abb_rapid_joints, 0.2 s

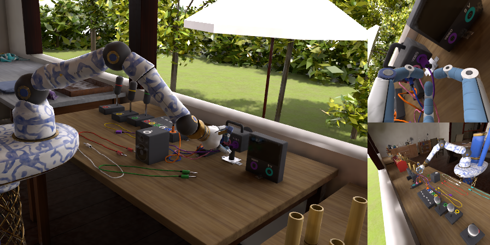R joints 51 60 -2 78 -84 -43 -132, 618 -439 867, 86 -1 -51, -51 -5 -86, 23, tips 0 -20 132, 17 10 132, -17 10 133. Torso joints 514. Base. Camera -425 -1255 1376, 67 68 -31, 72 -69 5
MoveAbsJ [50.9,60.2,-1.7,77.8,-83.7,-43.4,-132.2], vmax, fine, tool0;
g_MoveTo 23.1;
Set_thumb [0.0,-19.6,132.4];
Set_index [16.5,9.7,132.1];
Set_middle [-17.3,9.8,132.6];
Set_torso [514.1];
Set_base [0.0,0.0,0.0];

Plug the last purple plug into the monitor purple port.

MoveAbsJ [51.0,54.6,-2.7,81.9,-85.6,-44.5,-129.9], vmax, fine, tool0;
g_MoveTo 26.8;
Set_thumb [0.0,-21.0,132.3];
Set_index [18.4,10.9,132.1];
Set_middle [-19.3,11.0,132.6];
Set_base [-0.1,0.0,0.0];
